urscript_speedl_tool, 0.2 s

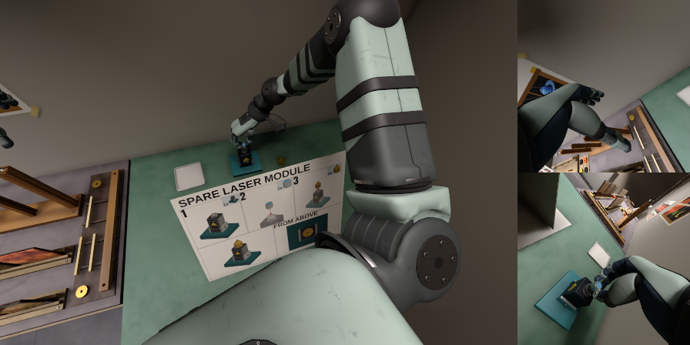R -48 554 421, 0 100 -1, -97 0 -25, 8, tips 13 28 104, 20 50 105, 5 48 105, -8 35 47. L -412 258 244, 0 100 0, 48 0 -88, 81, tips 13 10 103, 18 -89 104, 3 -89 105, -11 -90 102. Base. Head -29 60. Camera 684, 0 87 49, 100 0 0

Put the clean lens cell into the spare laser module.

speedl(in_tool([-0.010, 0.007, 0.033, 0.00, 0.00, 0.00]), a=5) # right
rq_move(255) # right
set_thumb([0.000, 0.000, 0.000]) # right
set_index([0.000, 0.000, 0.000]) # right
set_middle([0.000, 0.000, 0.000]) # right
set_ring([0.000, 0.000, 0.000]) # right
speedl(in_tool([0.000, 0.000, 0.000, 0.00, 0.00, 0.00]), a=5) # left
rq_move(0) # left
set_thumb([0.000, 0.000, 0.000]) # left
set_index([0.000, 0.000, 0.000]) # left
set_middle([0.000, 0.000, 0.000]) # left
set_ring([0.000, 0.000, 0.000]) # left
set_base([0.000, 0.000, 0.00])
set_head([0.00, 0.00])
